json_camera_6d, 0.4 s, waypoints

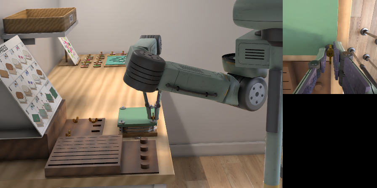R 41 70 1664, 4 96 27, 100 -4 0, 12. Base. Camera 587, -3 -96 -27
{"arm": {"position": [0.041, 0.070, 1.664], "rotation": [-0.013, -0.267, 0.964, 0.999, -0.040, 0.003], "gripper": 0.012}, "base": [0.000, 0.000, 0.000]}

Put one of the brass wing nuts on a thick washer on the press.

{"arm": {"position": [0.041, 0.074, 1.666], "rotation": [0.547, -0.244, 0.801, 0.836, 0.114, -0.537], "gripper": 0.000}, "base": [0.000, -0.001, 0.000]}
